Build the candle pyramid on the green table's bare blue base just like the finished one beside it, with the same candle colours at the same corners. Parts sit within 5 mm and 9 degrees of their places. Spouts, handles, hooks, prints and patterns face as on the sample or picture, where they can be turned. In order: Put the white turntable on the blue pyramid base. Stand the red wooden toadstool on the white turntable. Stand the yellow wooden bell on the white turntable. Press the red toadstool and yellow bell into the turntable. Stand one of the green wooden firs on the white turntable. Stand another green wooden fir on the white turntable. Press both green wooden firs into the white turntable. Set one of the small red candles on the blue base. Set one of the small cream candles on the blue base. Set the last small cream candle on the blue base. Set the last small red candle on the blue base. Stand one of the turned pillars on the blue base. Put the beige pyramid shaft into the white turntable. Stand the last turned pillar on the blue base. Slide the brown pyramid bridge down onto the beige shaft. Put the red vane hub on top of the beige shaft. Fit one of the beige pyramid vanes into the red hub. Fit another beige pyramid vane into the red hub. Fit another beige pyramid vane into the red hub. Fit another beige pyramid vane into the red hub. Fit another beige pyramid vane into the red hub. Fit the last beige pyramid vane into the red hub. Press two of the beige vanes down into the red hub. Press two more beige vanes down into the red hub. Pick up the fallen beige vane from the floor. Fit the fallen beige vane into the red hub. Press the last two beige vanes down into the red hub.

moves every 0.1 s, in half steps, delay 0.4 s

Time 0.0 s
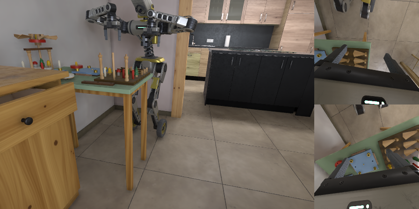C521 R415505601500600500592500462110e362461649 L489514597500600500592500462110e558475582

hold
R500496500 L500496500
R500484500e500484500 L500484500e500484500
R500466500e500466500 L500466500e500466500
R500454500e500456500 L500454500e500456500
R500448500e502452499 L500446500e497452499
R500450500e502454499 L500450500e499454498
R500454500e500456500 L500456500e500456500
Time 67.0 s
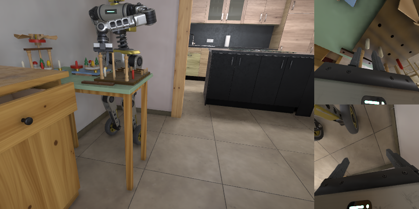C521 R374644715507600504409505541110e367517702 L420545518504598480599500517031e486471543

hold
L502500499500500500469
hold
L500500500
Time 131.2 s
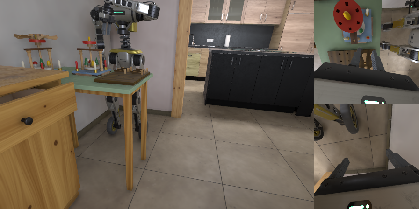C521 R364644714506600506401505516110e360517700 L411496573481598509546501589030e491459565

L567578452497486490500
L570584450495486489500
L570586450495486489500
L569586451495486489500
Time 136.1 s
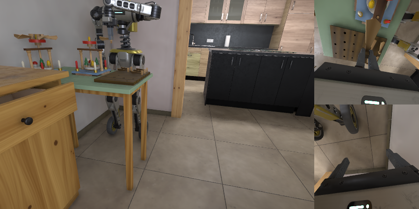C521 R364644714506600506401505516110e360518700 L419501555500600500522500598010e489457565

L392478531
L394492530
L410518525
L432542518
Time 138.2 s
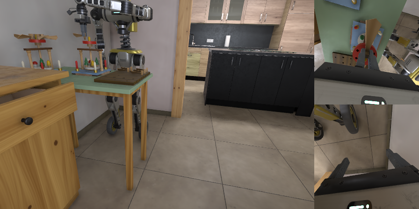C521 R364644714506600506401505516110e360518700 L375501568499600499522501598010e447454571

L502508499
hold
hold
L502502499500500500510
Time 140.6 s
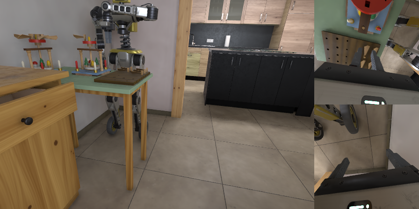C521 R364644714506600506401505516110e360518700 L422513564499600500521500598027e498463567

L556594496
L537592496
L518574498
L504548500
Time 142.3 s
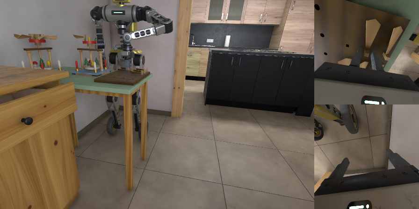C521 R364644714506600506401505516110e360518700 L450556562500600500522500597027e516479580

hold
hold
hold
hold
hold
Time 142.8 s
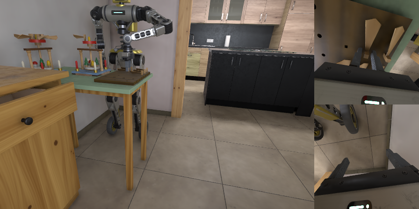C521 R364644714506600506401505516110e360518700 L449556562500600500522500597011e516479580

L500474500
L500444500
L500412500
L496390500500498500500e510450489
L484380500502492499500
L469382500502486499500
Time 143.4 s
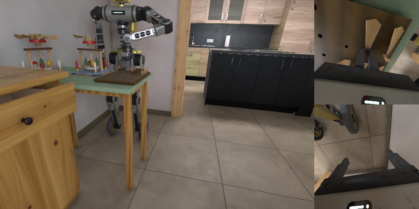C521 R364644714506600506401505516110e360518700 L449552562500600500522500597010e517477579

L448390499502480499500
L430400496500472500500
L411414496500464500500
L399428496501458502500
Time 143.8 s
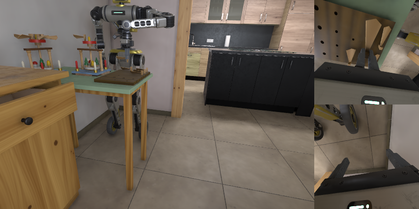C521 R364644714506600506401505516110e360517700 L447529562500600500518500598010e517467576

L390442497501454502500
L386454497500452500500
L380464496500450500500
L378472495499448503500
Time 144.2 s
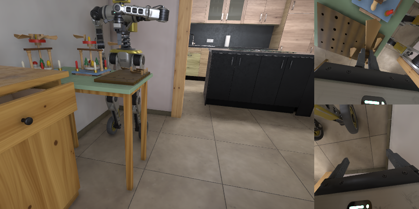C521 R364644714506600506401505516110e360517700 L431508561500600500495500600010e499460567

L378480495499448503500
L379486494498450501500
L395496496498456501500
L418504496498466501500
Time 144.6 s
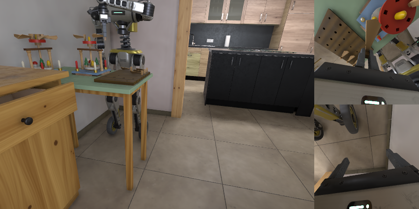C521 R364644714506600506401505516110e360517700 L405498561500600501459499591010e473455564

L453518496499480503500
L482530494499492503500
L498524497
hold
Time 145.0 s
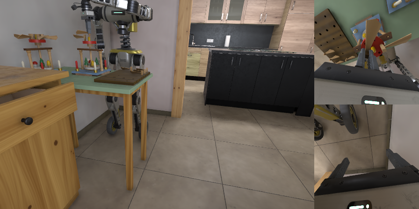C521 R364644714506600506401505516110e360517700 L379496561500600501429499570010e450452569

hold
hold
L500504500497500495500
L498510501495498491500
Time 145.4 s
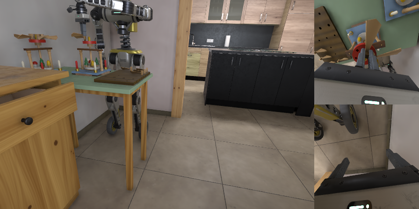C521 R364644714506600506401505516110e360517700 L377500560499600501426499567010e449454570

L497512502496498493500
L500510500498500497500
L502508499
L500508500
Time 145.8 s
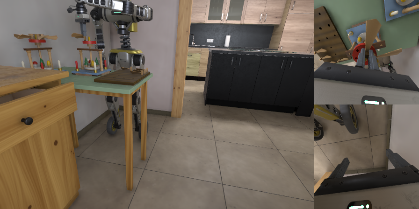C521 R364644714506600506401505516110e360517700 L377501560502600499426502567010e447454571

hold
hold
hold
L501502502502500499511
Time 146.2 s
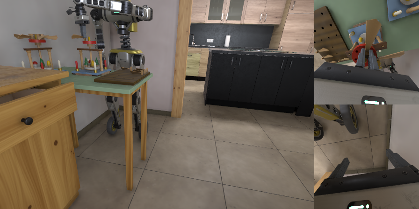C521 R364644714506600506401505516110e360517700 L377503560503600498426504567010e446454571

hold
hold
hold
L500488500
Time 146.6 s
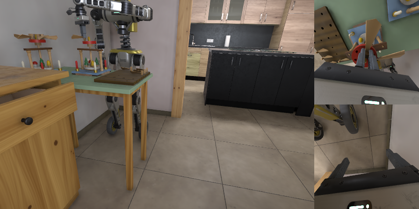C521 R364644714506600506401505516110e360517700 L377503560503600498426504567021e446454571

L500466500
L503452501500502500500
L511452503500504500500
L533470508500514500500
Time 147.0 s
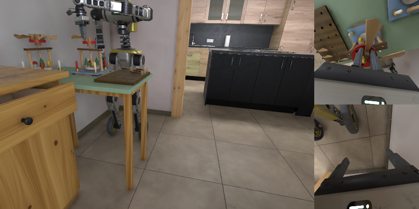C521 R364644714506600506401505516110e360517700 L377502560504600498426504567021e446454571

L565498514501526502500
L591522519503534501500
L604534521503540501500
L606540524502544499506
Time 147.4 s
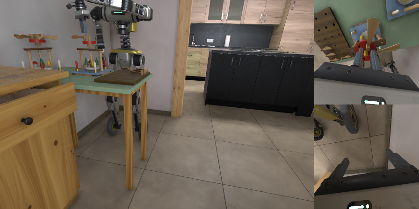C521 R364644714506600506401505516110e360517700 L380493561503600498429504571021e449450570

L607544526502544499500
L607546526503542501500
L606550524503542501500
L603554524502542499500
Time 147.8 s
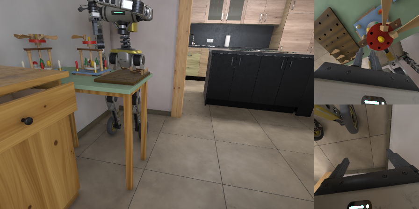C521 R364644714506600506401505516110e360517700 L401499565502600498452503588024e471455564

L601558523502540499500
L596562523503538501500
L592568521503536501500
L584576519502534499500
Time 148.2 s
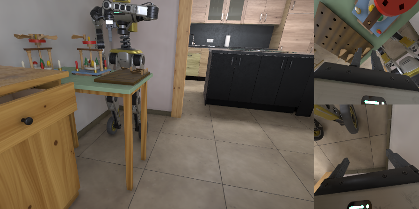C521 R364644714506600506401505516110e360517700 L424510570501600498482502598027e495461566

L574588518500530500500
L555594513500522500500
L535594507500514500500e522524524
L516580504500508500500
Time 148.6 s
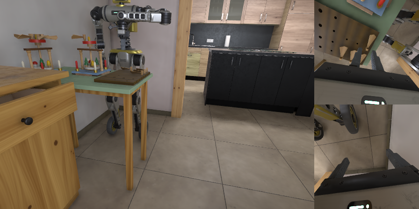C521 R364644714506600506401505516110e360517700 L444525575500600499510501600027e516467576

L505556501
L500532500
L500514500
hold
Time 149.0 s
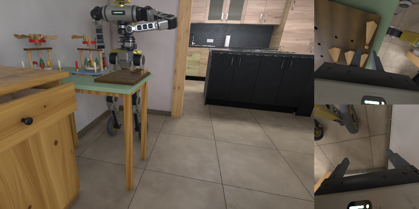C521 R364644714506600506401505516110e360517700 L453545577500600499522501597027e523473582

hold
hold
L499516498
L499532498
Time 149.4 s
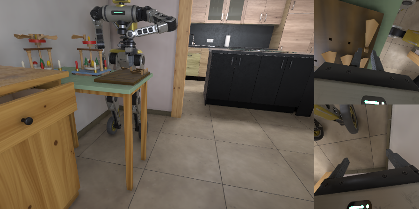C521 R364644714506600506401505516110e360517700 L453549577500600499522501597027e523475583

L500534500502500499500
L500528500
L500516500
hold
hold
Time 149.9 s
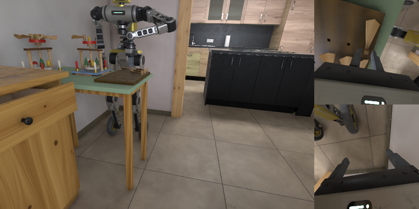C521 R364644714506600506401505516110e360517700 L453553577500600500522500597027e521477583

L500500500500498500473
hold
hold
L499500498
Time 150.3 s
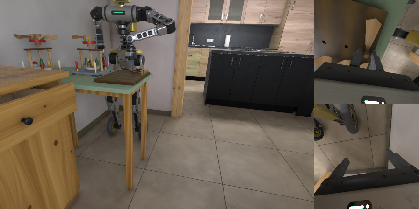C521 R364644714506600506401505516110e360517700 L453556577500600500522500597027e521478583

hold
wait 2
L500474500
L500446500
L495416499500502500500
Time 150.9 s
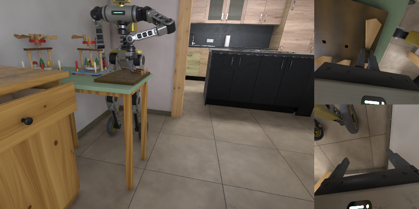C521 R364644714506600506401505516110e360517700 L453556577500600500521500598010e521478583

L487394498500506500500
L474386500502512499500
L458390500502518499500e465452463
L436398499502526499500
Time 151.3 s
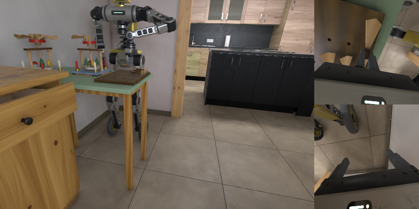C521 R364644714506600506401505516110e360517700 L452546577500600500522500598010e522474582

L422408496501532497500
L411422496501536497500
L402432497499540498500
L393442497500542500500
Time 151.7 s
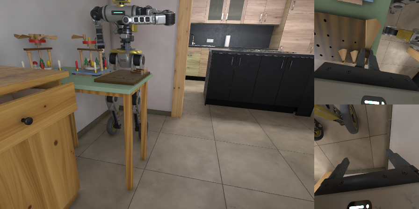C521 R364644714506600506401505516110e360517700 L441519576501600500538499593010e515464575

L387450496502544499500
L386460494501546497500
L384466494500548500500
L382472495500548500500
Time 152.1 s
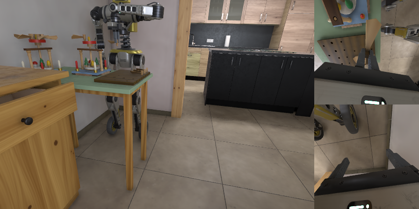C521 R364644714506600506401505516110e360517700 L422506576502600500561499579010e492457565

L385478495500546500500
L402488497498540501500
L422498496498532501500
L456516497498518501500
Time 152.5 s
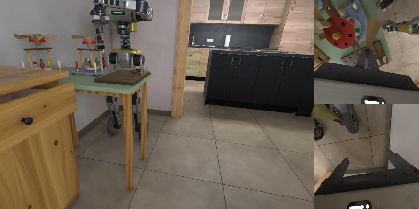C521 R364644714506600506401505516110e360517700 L394497575504600500587496549010e466452565

L482528497501508502500
L498522497501502502500
hold
hold
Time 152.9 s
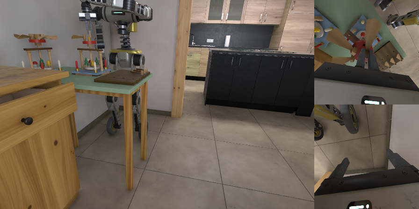C521 R364644714506600506401505516110e360517700 L380498575504600499595496532010e449450570

hold
L500504500502500499500
L502508499503500498500
L502510499
L500510500
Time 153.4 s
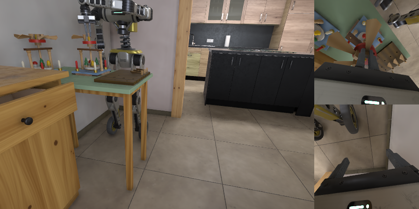C521 R364644714506600506401505516110e360517700 L380500575504600499595497531010e449452570

L500510500
L500508500
hold
hold
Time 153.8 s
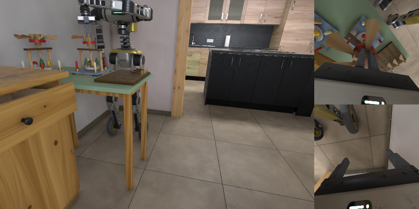C521 R364644714506600506401505516110e360517700 L380502574505600501595495531010e449453570

hold
L501502497500500500510
hold
hold
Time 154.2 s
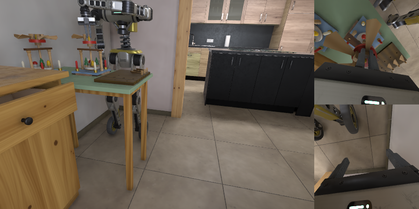C521 R364644714506600506401505516110e360517700 L380503575505600501595495531010e449453570

hold
L500486500
L500462500
L501440502
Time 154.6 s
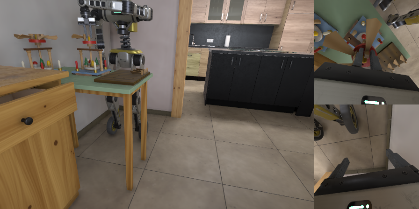C521 R364644714506600506401505516110e360517700 L380503574505600501595495531020e449454570

L503432501
L519452493500494500500e517456497
L546492484500486500500e547474485
L573528474500478500500
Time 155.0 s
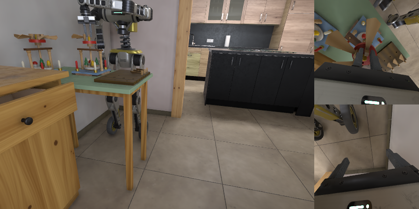C521 R364644714506600506401505516110e360517700 L380498574505600501595495531020e449450570

L593548469498472501500
L603556465498468501500
L606558466498466501500
L605560464500468500507
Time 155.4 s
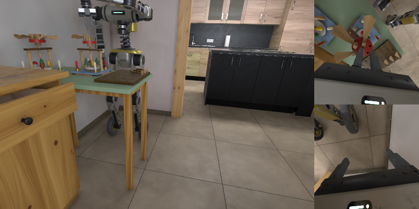C521 R364644714506600506401505516110e360518700 L387491572504600501593496537020e459445567

L603560465500468500500
L603560465498468501500
L603560465498468501500
L605562464500468500500
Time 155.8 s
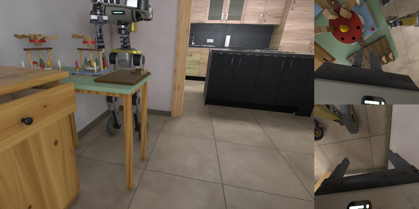C521 R364644714506600506401505516110e360517700 L409504564503600500581497559020e482452564

L603562465500468500500
L603560465498468501500
L603560465498468501500
L603562465498470501500
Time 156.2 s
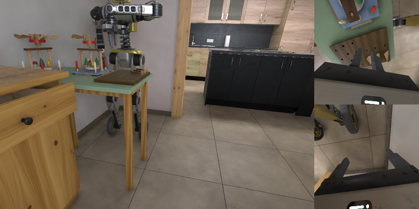C521 R364644714506600506401505516110e360517700 L432517556502600501564498576027e504459569

L600564465498470501500e552510539
L595564468500470500500
L586560471500474500500
L564554478498480501500
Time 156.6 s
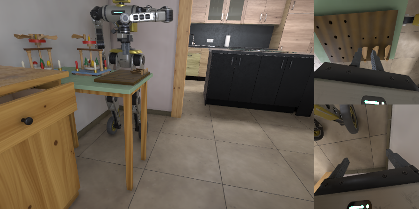C521 R364644714506600506401505516110e360517700 L454530548501600500544499590027e520463578

L535544488
L511530495499496498500
hold
L498502501500500500500
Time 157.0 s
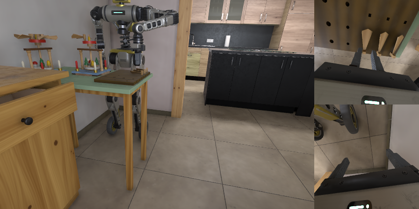C521 R364644714506600506401505516110e360517700 L474544541500600500525499597027e527466584

hold
L500500500
L500508500
L500524500
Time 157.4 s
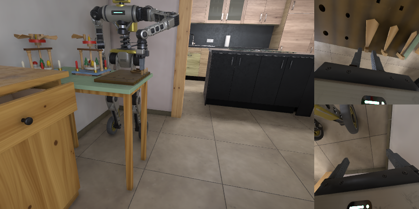C521 R364644714506600506401505516110e360517700 L476549540501600500522500598027e527468584

L500534500
L500532500501502502500
L500522500
L500510500
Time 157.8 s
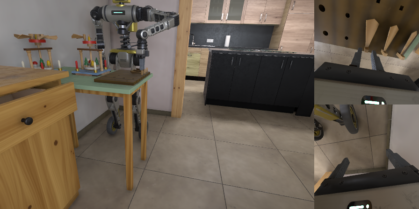C521 R364644714506600506401505516110e360517700 L476550540500600500522500598027e527469584

hold
hold
L500500500500500500473
hold
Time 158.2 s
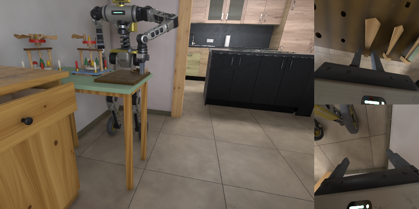C521 R364644714506600506401505516110e360517700 L477556540499600500523500597027e526471584

hold
hold
hold
hold
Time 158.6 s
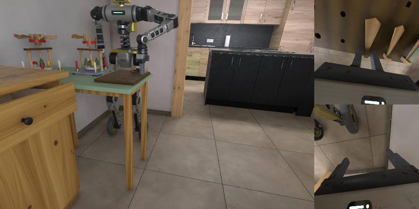C521 R364644714506600506401505516110e360517700 L476556540499600500523500597010e525471584

L500478500
L497456499500498500500
L485446502500490500500
L468446505500480500500
L441442510499462498500
L418440515501446497500e466482467
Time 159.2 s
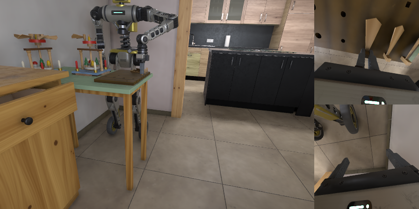C521 R364644714506600506401505516110e360517700 L477553540499600500522500597010e527469584

L405438518502440499500
L403438517500436500500
L403440517500434500500
L403440517499434498500
